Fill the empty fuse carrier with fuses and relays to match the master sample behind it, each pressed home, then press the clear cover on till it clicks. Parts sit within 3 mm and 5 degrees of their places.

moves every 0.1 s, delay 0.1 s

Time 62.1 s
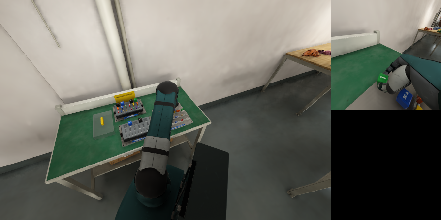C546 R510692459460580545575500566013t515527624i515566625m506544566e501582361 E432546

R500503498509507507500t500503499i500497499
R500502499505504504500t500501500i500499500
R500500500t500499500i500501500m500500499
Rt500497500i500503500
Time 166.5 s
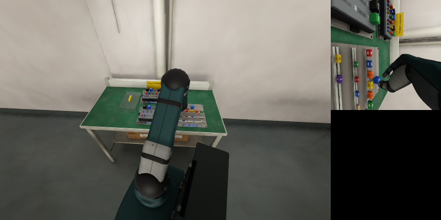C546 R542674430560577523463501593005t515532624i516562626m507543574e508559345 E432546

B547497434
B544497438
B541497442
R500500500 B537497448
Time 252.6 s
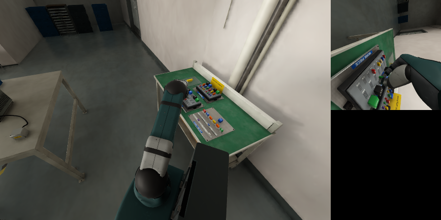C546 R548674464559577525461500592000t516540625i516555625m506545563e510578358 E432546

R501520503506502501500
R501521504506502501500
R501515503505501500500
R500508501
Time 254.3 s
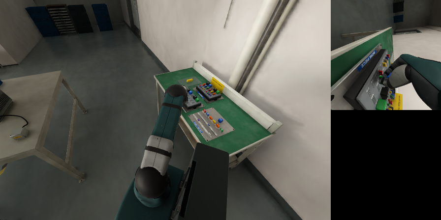C546 R548683466560574531462493592000t516540625i516556625m506545563e511586360 E432546

R500502500500500500500
R500502500
R500502500
R500502500
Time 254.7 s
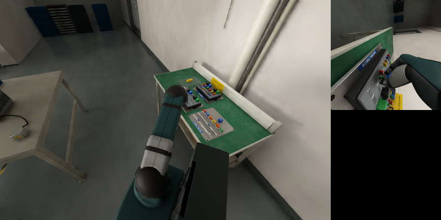C546 R548684466560574531461493592000t516540625i516555625m506545563e511586361 E432546

R501503500
hold
hold
hold
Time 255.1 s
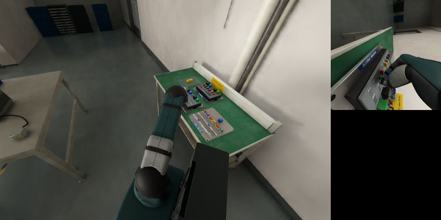C546 R549684466560574531461493592000t516540624i516556625m506545563e511586361 E432546

hold
hold
Rt502514495i502487496
Rt503521491i503480492
R501503499t503522490i503480491
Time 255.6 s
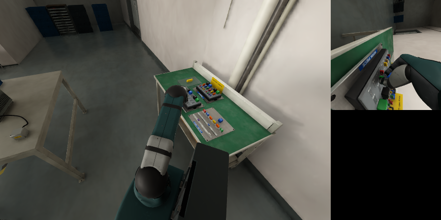C546 R549684466560574531461493592000t515541624i517556626m506545563e511586361 E432546

R501505499i503478490
R501507498t503519492i500477489
R501508497
Ri503478490
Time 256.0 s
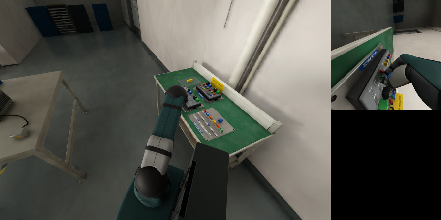C546 R549685466560573531462492592000t514543623i516556626m506545563e512587361 E432546

hold
hold
hold
hold
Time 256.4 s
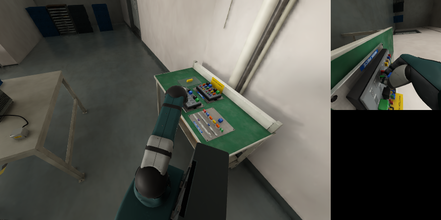C546 R549685466560573532462492592000t514543623i518557626m506545563e512587361 E432546

R501507497499500500500t506520492i503474488
R502508496t506520491
R502509496i503475488
R503511496t507520491
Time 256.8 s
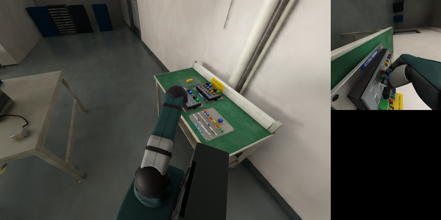C546 R549685465561573532462492592000t514543623i516557626m506545563e512587361 E432546

R503512496
R503513496
Rt504521490
hold
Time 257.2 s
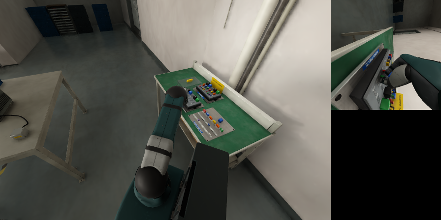C546 R549686465561573532462492592000t515543623i516557626m506545563e512588361 E432546

hold
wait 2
R501504498t502511496i502486495
R500500500t500499500i500499500
R500499500t500498500i500502500
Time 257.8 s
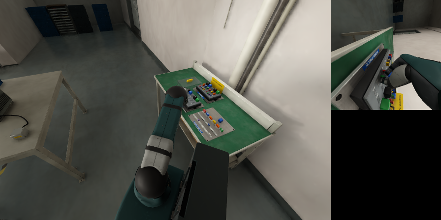C546 R549686465560573532462492592000t514543623i516558626m506545563e512587361 E432546

Rt500497500i500503500
R501497499
R501494500
R501493499
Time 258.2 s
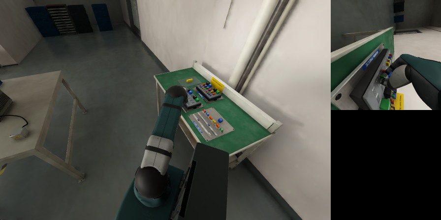C546 R549685464560574531462493592000t513540623i516561626m506545563e511586360 E432546

R501493498
R502495497
R502499496t501498500i500498500m500500502
R502503496t501497501m500501504
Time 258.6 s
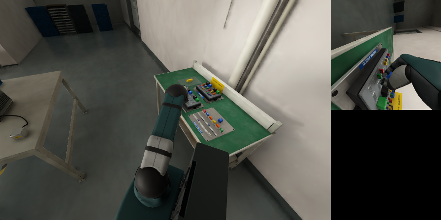C546 R549683464561573531462493592000t513540624i516561626m506545563e512584360 E432546

R501506498500500500500t501496501m500500505
R501507499m500499504
R501508498i500499499m500500503
Rm500500502
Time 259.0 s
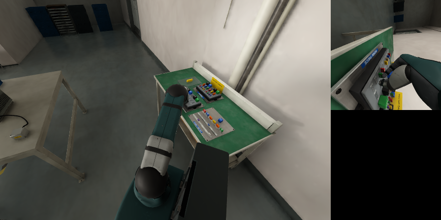C546 R550684463561573531462492592001t514536624i515560626m506545568e512585360 E432546

Ri500498499m500500502
Ri501497499m500500502
Ri501496499
Rm500499501
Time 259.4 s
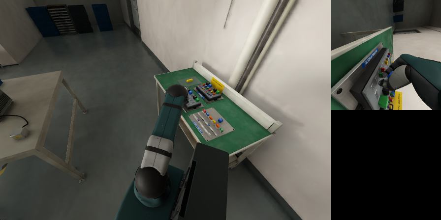C546 R550684463561573531462492592002t514536624i515561626m506545571e512585360 E432546

Rm500499501
R501506499i501495500
R500501499m500499501
R500495499t500497500i500498499
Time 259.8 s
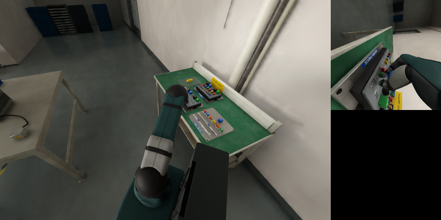C546 R550684463561573531462492592001t514536624i515560626m507544572e512584360 E432546

R499486497m500500502
R498477492499500500500t501497500
R494477480497500501500i500503500
R490483467496500501500
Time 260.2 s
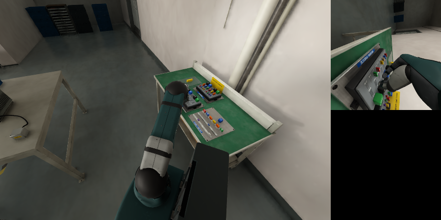C546 R548676458560574529462494592004t515533624i516559625m507544574e511576356 E432546

R488491459497500501500i499503501
R487497455497500500500
R487500454497500500500
R486500454497500501500
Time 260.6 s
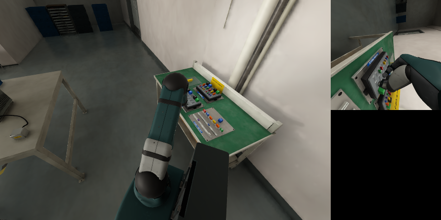C546 R542674439560576527461498592005t515532624i515562626m507544574e508563348 E432546

R486500455
R487501456498500501500
R489501461497500501500
R492500468
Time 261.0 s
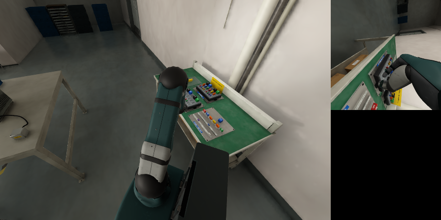C546 R536674421559577525461500592005t515532624i515562626m507544574e506554341 E432546

R496500482
R499501494499500500500
hold
hold
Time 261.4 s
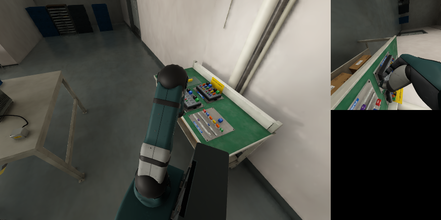C546 R535674416559577524461501592005t515532624i515562626m507544574e505552339 E432546

hold
hold
R501500500
hold
R501500500
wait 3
B501500498
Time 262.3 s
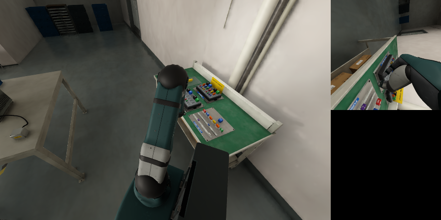C546 R535674416559577524462501592005t515532624i515562626m507544574e505552339 E432546

B505500494
B511500489
B517500486
B523500483
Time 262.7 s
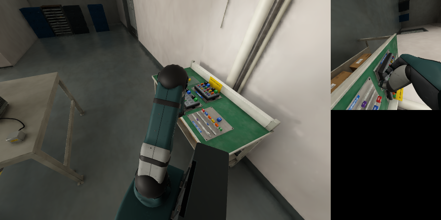C546 R535674416559577524461501592005t515532624i515562626m507544574e505552340 E432546

B528500478
R500500500 B533500473
B538500468
B542500462
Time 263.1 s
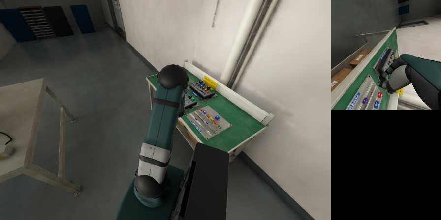C546 R535674416559577524462501592005t515532624i515562626m507544574e504552340 E432546

R500500500 B547499455
R501500500 B551499448
B555499443
R500500500500500500500 B559498438
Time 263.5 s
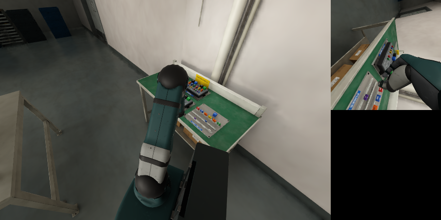C546 R535674416559577524462501592005t515532624i515562626m507544574e504552340 E432546

B562498432
B564497429
R501500500 B567497424
B569496422
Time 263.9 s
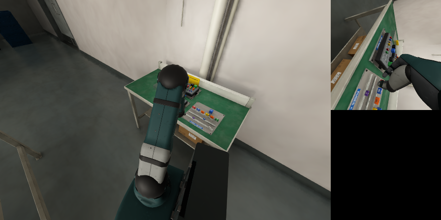C546 R535674416559577524462501592005t515532624i515562626m507544574e504552341 E432546

B570496420
B571495419
B572495418
B572495419
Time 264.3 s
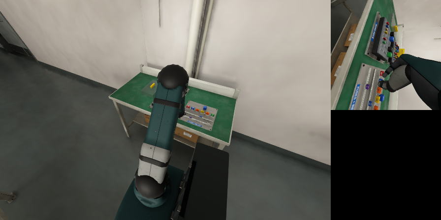C546 R535674416559577523462501592005t515532624i515562626m507544574e504552341 E432546

B572495420
B571495421
B570495423
B568495424
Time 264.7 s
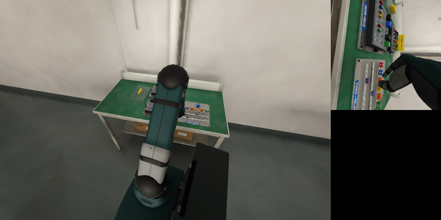C546 R535674416559577523462501592005t515532624i515562626m507544574e504552340 E432546

B566495427
B563495430
B560496434
B557496439
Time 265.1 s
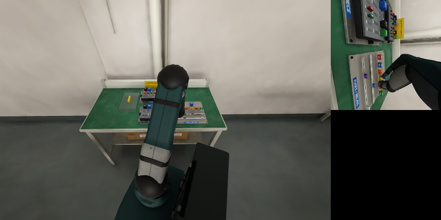C546 R536674416559577523462501592005t515532624i515562626m507544574e504552340 E432546

B553496442
B549497447
B544497453
R500500500 B539497457
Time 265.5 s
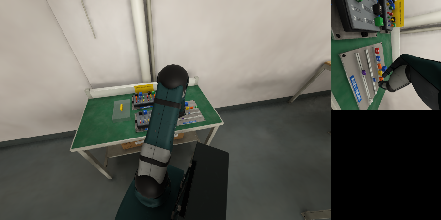C546 R535674416559577523462501592005t515532624i515562626m507544574e505552340 E432546

B535498463
B530498471
B524498477
R500500500 B518499484
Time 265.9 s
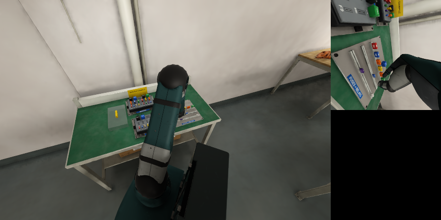C546 R536674416559577523462501592005t515532624i515562626m507544574e505552339 E432546

B513499490
B507499494
R500500500
hold
